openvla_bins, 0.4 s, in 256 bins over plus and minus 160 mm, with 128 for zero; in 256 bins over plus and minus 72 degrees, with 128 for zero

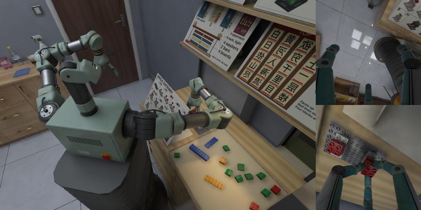R 250 47 1177, 7 71 70, -44 -61 66, 26, tips 0 -18 144, 21 10 146, -20 10 146. L -343 -202 1116, 8 71 70, 98 8 -20, 142, tips 0 82 147, 71 -41 147, -71 -41 147. Base. Camera 944, -8 -71 -70

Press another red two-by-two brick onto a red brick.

129 130 129 129 127 128 21 128 127 129 127 129 128 128 128 128 128 128 128 128 128 128 255 128 128 128 128 128 128 128 128 128 128 128 128
